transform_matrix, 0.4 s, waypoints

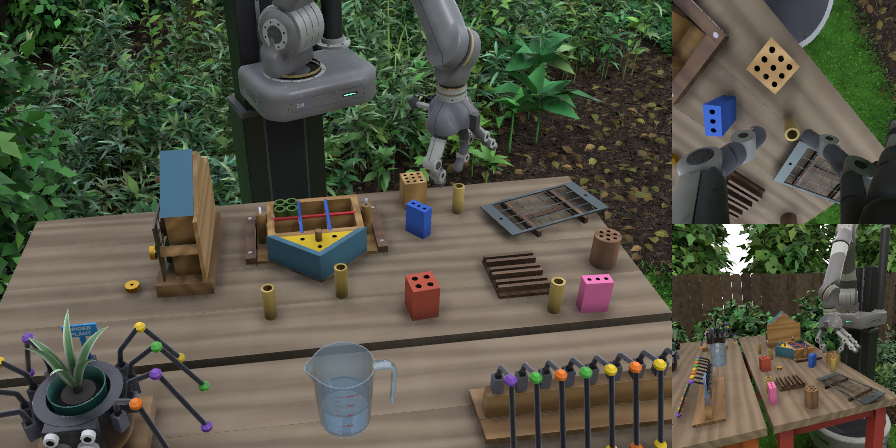R 439 194 111, -3 6 -100, -39 92 6, 45, tips 0 -35 175, 30 124 157, 0 33 178, -30 123 158. Base. Camera 1534 -568 863, -76 34 -56, 43 90 -4
matrix: -0.921 -0.388 -0.030 0.439 -0.389 0.920 0.056 0.194 0.006 0.063 -0.998 0.111; gripper: 0.045; thumb: 0.000 -0.035 0.175; index: 0.030 0.124 0.157; middle: 0.000 0.033 0.178; ring: -0.030 0.123 0.158
base: 0.000 0.000 0.000

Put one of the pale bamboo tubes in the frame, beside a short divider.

matrix: -0.924 -0.380 -0.028 0.446 -0.382 0.922 0.065 0.215 0.002 0.071 -0.997 0.109; index: 0.030 0.124 0.158; ring: -0.030 0.125 0.157
